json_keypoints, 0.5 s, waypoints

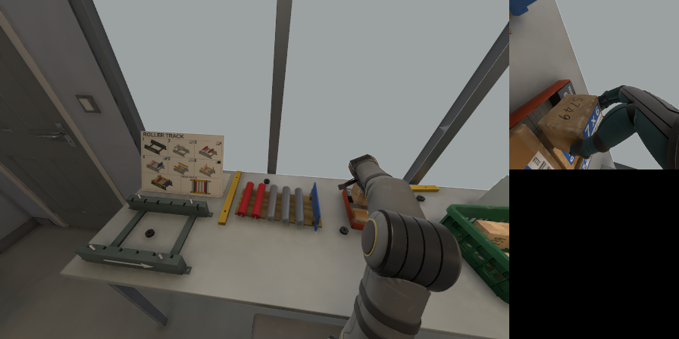R 572 -202 978, -5 -53 -85, 100 -10 0, 67, tips 13 0 105, 18 80 106, 4 80 105. Base. Camera 26 169 1443, 80 10 -60, 12 -99 0
{"arm": {"points": [578.4, -138.8, 1079.4, 528.9, -198.0, 977.7, 615.7, -206.6, 977.9], "thumb": [12.8, 0.1, 104.7], "index": [17.9, 79.8, 105.5], "middle": [3.6, 80.2, 105.2]}, "base": [0.0, 0.0, 0.000]}

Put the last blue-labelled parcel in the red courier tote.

{"arm": {"points": [577.4, -138.7, 1035.4, 536.1, -199.3, 933.7, 608.4, -205.3, 933.8], "thumb": [13.0, 11.6, 105.3], "index": [17.6, 72.8, 106.4], "middle": [3.4, 76.5, 105.2]}, "base": [0.1, 0.8, 0.000]}
